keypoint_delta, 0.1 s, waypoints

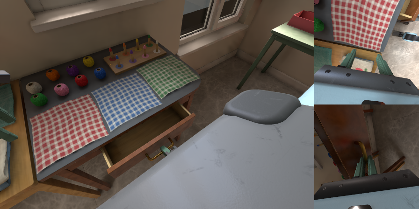R 29 583 192, -47 57 67, 33 82 -47, 10. L -413 350 179, 1 100 0, 58 -1 -82, 60. Base. Head -35 53. Camera 1253, 0 80 60, 100 0 0

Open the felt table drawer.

R511500485503508494497492503 L501499499499500500501500501 B500500500
